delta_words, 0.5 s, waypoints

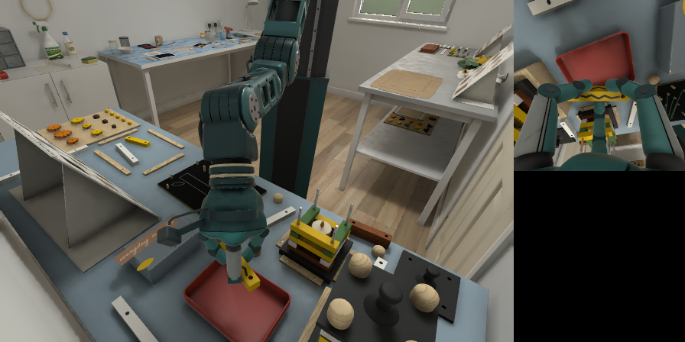R -25 376 267, 0 100 0, -9 0 100, 26, tips 0 -22 151, 17 10 151, -20 11 152. Base. Camera 501, 2 58 81, 100 -3 0

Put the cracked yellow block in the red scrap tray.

R down 35 near 1 close 15t500501499i497498499m505497498 B500500500
